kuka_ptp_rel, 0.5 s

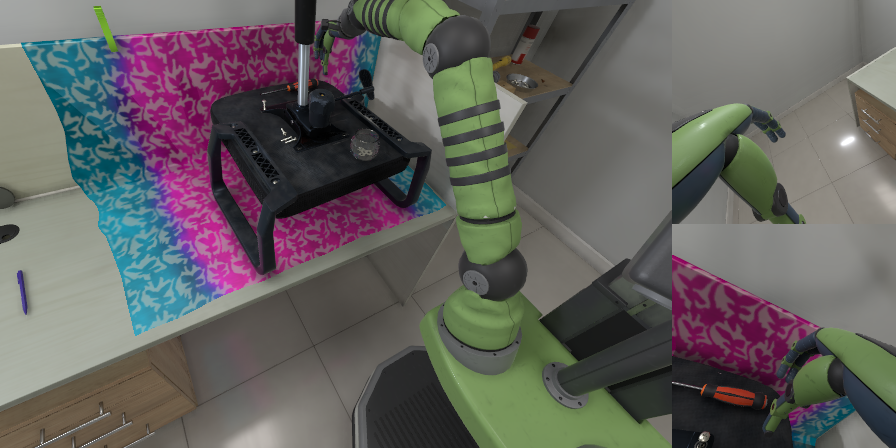R joints 81 16 -21 70 23 25 -10, 22 -1029 351, 6 -26 -96, -15 -96 25, 54, tips 15 7 146, 23 76 144, 6 76 143. L joints -54 20 -6 74 -39 76 49, 519 -47 559, 0 0 -100, -100 0 0, 118, tips 15 27 141, 23 -110 144, 6 -110 144. Torso joints 410. Camera 537 -124 785, -39 -52 -76, -87 49 11

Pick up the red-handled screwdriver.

R: PTP_REL {A1 3.72, A2 3.54, A3 4.73, A4 -6.08, A5 2.92, A6 4.23, A7 -10.40}
